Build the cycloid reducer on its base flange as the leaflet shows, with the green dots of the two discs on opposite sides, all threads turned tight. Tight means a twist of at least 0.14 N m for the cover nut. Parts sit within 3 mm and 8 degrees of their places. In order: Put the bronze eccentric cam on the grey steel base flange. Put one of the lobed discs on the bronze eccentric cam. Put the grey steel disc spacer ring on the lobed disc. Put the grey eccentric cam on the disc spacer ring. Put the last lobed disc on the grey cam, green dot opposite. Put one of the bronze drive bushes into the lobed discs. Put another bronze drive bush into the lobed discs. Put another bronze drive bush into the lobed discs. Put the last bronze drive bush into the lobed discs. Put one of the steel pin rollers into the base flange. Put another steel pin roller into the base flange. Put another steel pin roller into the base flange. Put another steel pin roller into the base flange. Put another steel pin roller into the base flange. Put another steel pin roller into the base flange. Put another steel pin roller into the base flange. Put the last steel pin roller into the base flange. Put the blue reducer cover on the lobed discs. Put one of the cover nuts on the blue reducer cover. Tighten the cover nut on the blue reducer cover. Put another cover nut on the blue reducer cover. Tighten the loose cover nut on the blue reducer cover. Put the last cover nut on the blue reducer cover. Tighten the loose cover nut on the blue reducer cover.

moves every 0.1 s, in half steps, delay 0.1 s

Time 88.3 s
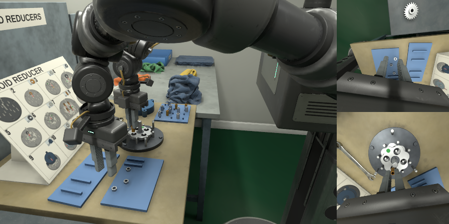C525 R469599426500600500586500449010e511506467 L465587354500600500412500547026e499494308

R502500502
hold
hold
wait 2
R500504500
R500508500
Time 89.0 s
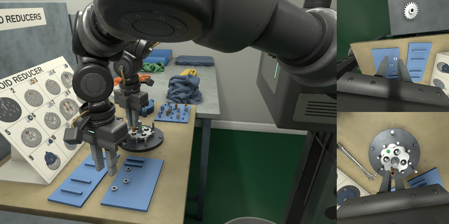C525 R470599427500600500586500449010e511506467 L465587354500600500412500547026e499494308

R500512502
R500512502
R500512502
R500512500e500504498
R500512500e501500494
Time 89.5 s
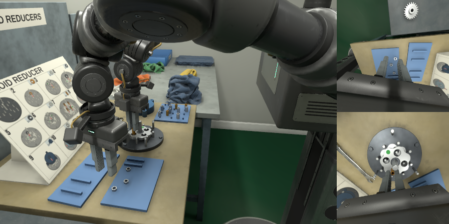C525 R470602427500600500586500449010e511508467 L465587354500600500412500547026e499494308

R500512500e500506498
R500512500e500506498
R500512502e498510500
R500512502e498510500
R500508502e498508502
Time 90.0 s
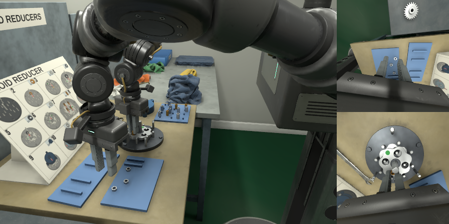C525 R470605426500600500586500449010e511509466 L465587354500600500412500547026e499494308

R500504502e500502498
hold
hold
hold
R500502502500500500510
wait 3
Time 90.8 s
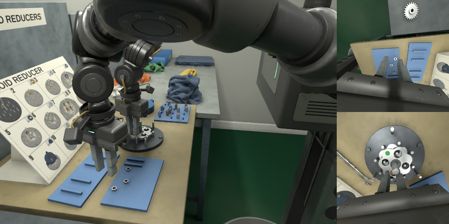C525 R470606427500600500586500449020e511510467 L465587354500600500412500547026e499494308

R500496500
R500490500
R502478498500500500504
R502458489
R505442487
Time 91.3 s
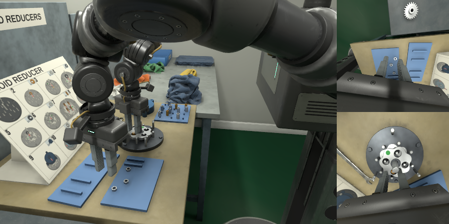C525 R470603427500600500586500449024e511509467 L465587354500600500412500547026e499494308

R520432510
R536438544
R550462575e510454598
R558494594e512470610
R560514602
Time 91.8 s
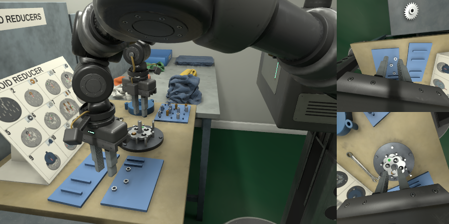C525 R478590435500600500586500449024e513497478 L465587354500600500412500547026e499494308

R558522602
R557526600
R555530599
R553534599e529510592
R548536594
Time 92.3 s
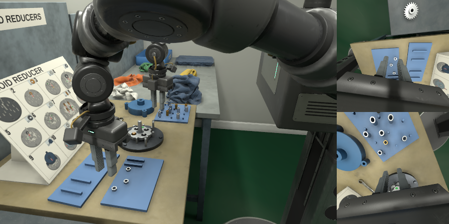C525 R492596461500600500586500449024e518497506 L465587354500600500412500547026e499494308

R538532576
R530526555
R516514529
R506504509
hold
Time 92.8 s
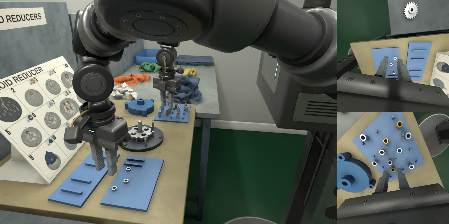C525 R500602476500600500586500449024e524501522 L465587354500600500412500547026e499494308

hold
hold
hold
R500508500
R502516498500500500497
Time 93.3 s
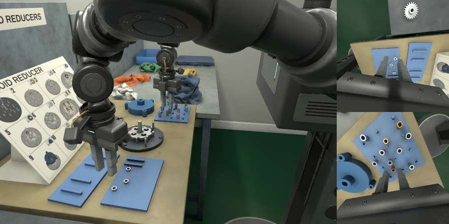C525 R500602476500600500586500449024e524501522 L465587354500600500412500547026e499494308

R502518498
R500516500
R500512502
R500508502
R500504500
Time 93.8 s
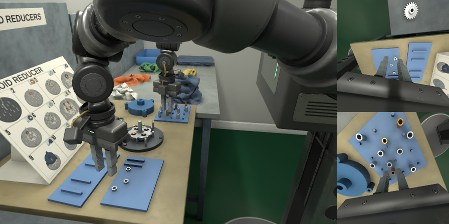C525 R500606475500600500586500449021e523504522 L465587354500600500412500547026e499494308

hold
hold
R500500500500500500488
hold
hold
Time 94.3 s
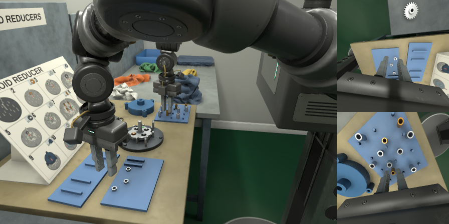C525 R500607475500600500586500449012e523504522 L465587354500600500412500547026e499494308

hold
hold
R500502500
R500506500
hold
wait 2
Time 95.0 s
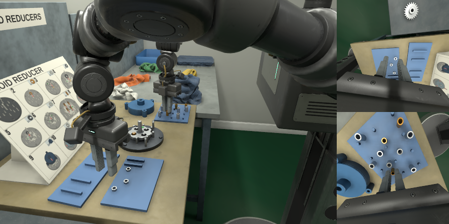C525 R500607475500600500586500449011e523504521 L465587354500600500412500547026e499494308

R500496500
R500484502
R500470500
R497460496500500502494e507466496
R483458475500500500494e497464476
R463462450500500500494
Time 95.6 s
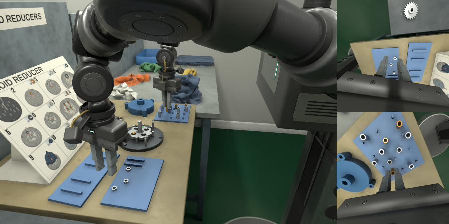C525 R499601475500600500586500449011e524500522 L465587354500600500412500547026e499494308

R446472425
R437482413
R438492407
R442498406e469508398
R453504401e472514395
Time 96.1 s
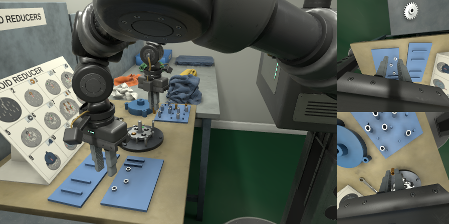C525 R485596455501600500586500449010e517498503 L465587354500600500412500547026e499494308

R465510401e477520400
R485514417e486516423
R502514440e493510448
R508508470e497508476
R506502491
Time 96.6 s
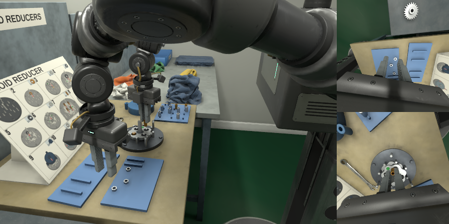C525 R480598435500600500586500449010e512501481 L465588353500600500412500547026e499494308

hold
hold
hold
hold
hold
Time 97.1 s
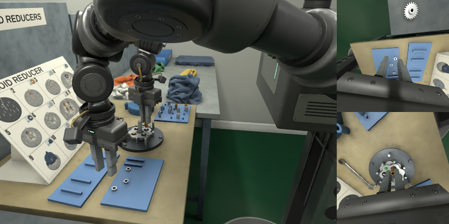C525 R480599434500600500586500449010e512502481 L465587354500600500412500547026e499494308

R500504502
R500508502
R500510500
R500510500
R502512500
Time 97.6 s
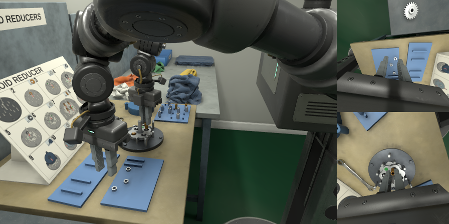C525 R480600434500600500586500449010e512503481 L465587354500600500412500547026e499494308

R502512502
R500514502
R500512502
R500512500
R500512500
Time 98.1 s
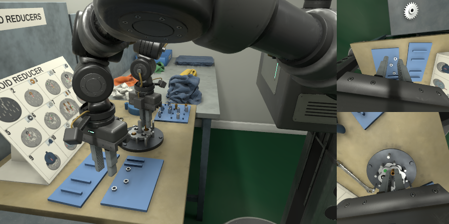C525 R480603434500600500586500449010e511505481 L465587354500600500412500547026e499494308

R500516500
R500512502
R500506502
hold
hold
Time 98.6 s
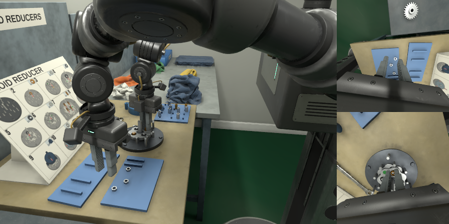C525 R480605434500600500586500449010e511507480 L465587354500600500412500547026e499494308

hold
R500500502500500500510
hold
hold
hold
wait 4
